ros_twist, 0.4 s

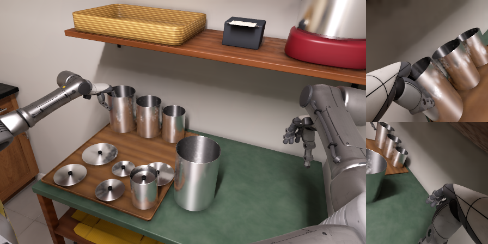R 815 -123 279, 0 0 -100, 61 80 0, 93, tips 10 -3 134, 25 106 136, 7 105 136, -12 106 132. L 625 657 146, 29 4 -96, -95 -12 -29, 5, tips 17 -39 135, 25 -61 136, 7 -60 135, -11 -64 131. Base. Camera 153 -344 733, 58 62 -52, 75 -66 5

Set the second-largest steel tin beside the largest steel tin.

right_twist: {linear: {x: 0.000, y: 0.000, z: 0.000}, angular: {x: 0.00, y: 0.00, z: 0.00}}
right_gripper: {position: 0.093}
right_thumb: {thumb_x: 0.000, thumb_y: 0.000, thumb_z: 0.000}
right_index: {index_x: 0.000, index_y: 0.000, index_z: 0.000}
right_middle: {middle_x: 0.000, middle_y: 0.000, middle_z: 0.000}
right_ring: {ring_x: 0.000, ring_y: 0.000, ring_z: 0.000}
left_twist: {linear: {x: 0.000, y: 0.000, z: 0.000}, angular: {x: 0.00, y: 0.00, z: 0.00}}
left_gripper: {position: 0.000}
left_thumb: {thumb_x: 0.007, thumb_y: -0.051, thumb_z: -0.021}
left_index: {index_x: -0.003, index_y: 0.026, index_z: -0.011}
left_middle: {middle_x: -0.002, middle_y: 0.017, middle_z: -0.008}
left_ring: {ring_x: 0.000, ring_y: 0.007, ring_z: -0.002}
cmd_vel: {linear: {x: 0.000, y: 0.000}, angular: {z: 0.000}}
